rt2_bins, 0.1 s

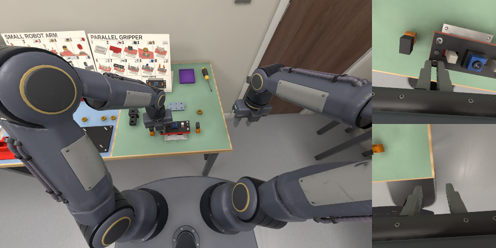R 337 -249 172, 0 0 -100, 0 -100 0, 40. L 381 82 78, 0 0 -100, 12 -99 0, 9. Base. Head -4 58. Camera 40 -6 670, 53 -4 -85, -7 -100 0

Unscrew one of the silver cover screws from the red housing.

0 128 128 128 128 128 128 162 128 127 128 128 129 172 241 128 128 128 128 128
